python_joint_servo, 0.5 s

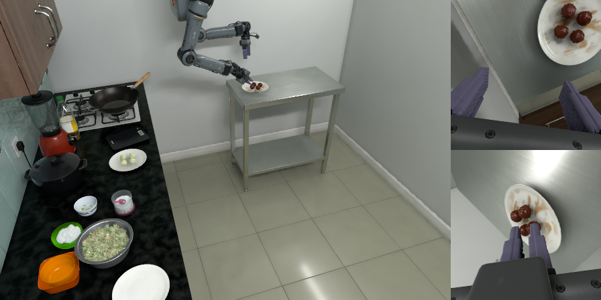R joints -25 -3 -11 92 -9 -22 79, 377 -64 118, 66 35 -67, -62 -25 -74, 13. L joints 4 -6 -2 93 33 -95 116, 452 211 204, 3 -15 -99, -54 -83 11, 94. Torso joints 756. Base. Camera -372 -2094 1088, 21 78 -58, 96 -28 -3
right.servo_j([-0.429, -0.057, -0.201, 1.599, -0.156, -0.387, 1.382])
right.gripper.move(0.013)
left.servo_j([0.068, -0.101, -0.026, 1.617, 0.569, -1.665, 2.033])
left.gripper.move(0.094)
torso.move(0.756)
base.move(0.000, 0.000, 0.000)

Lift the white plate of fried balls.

right.servo_j([-0.358, -0.074, -0.247, 1.144, -0.174, 0.254, 1.274])
left.servo_j([0.068, -0.102, -0.026, 1.617, 0.569, -1.664, 2.033])
